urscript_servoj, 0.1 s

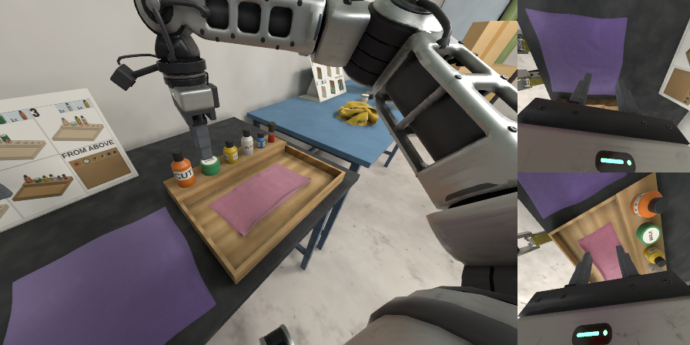R joints 115 21 -94 86 -68 96 -31, 447 -56 215, 0 0 -100, 99 11 0, 44. L joints 110 53 -86 103 107 -107 -31, 414 242 216, 0 0 -100, 99 11 0, 44. Torso joints 314. Base. Head -24 39. Camera 118 -35 399, 71 -32 -63, -41 -91 0
servoj([2.0013, 0.3580, -1.6482, 1.4923, -1.1787, 1.6762, -0.5413]) # right
rq_move(153) # right
servoj([1.9191, 0.9261, -1.4960, 1.7943, 1.8651, -1.8611, -0.5416]) # left
rq_move(153) # left
set_torso([0.314])
set_base([0.000, 0.000, 0.0000])
set_head([-0.4248, 0.6819])

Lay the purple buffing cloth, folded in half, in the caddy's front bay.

servoj([2.0011, 0.3611, -1.6484, 1.4941, -1.1794, 1.6755, -0.5420]) # right
servoj([1.9193, 0.9253, -1.4957, 1.7963, 1.8658, -1.8613, -0.5393]) # left
set_base([0.000, 0.000, 0.0540])
set_head([-0.4228, 0.6811])
